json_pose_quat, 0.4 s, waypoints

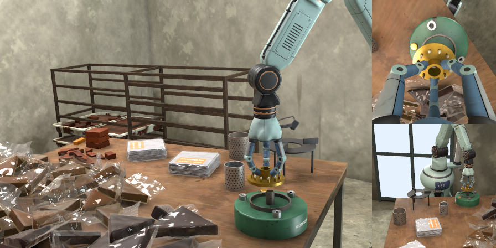R 348 87 157, -1 -1 -100, 5 100 -1, 28, tips 0 -21 146, 20 11 146, -19 11 146. Base. Camera 337 1248 575, 19 -95 -24, -98 -18 -5
{"arm": {"position": [0.348, 0.087, 0.157], "rotation": [0.003, -0.026, -1.000, 0.005], "gripper": 0.028, "thumb": [0.000, -0.021, 0.146], "index": [0.020, 0.011, 0.146], "middle": [-0.019, 0.011, 0.146]}, "base": [0.000, 0.000, 0.000]}

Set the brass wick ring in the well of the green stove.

{"arm": {"position": [0.335, 0.094, 0.143], "rotation": [0.006, -0.026, -1.000, 0.004], "gripper": 0.014, "thumb": [0.000, -0.002, 0.136], "index": [-0.006, -0.004, 0.131], "middle": [0.005, -0.003, 0.131]}}
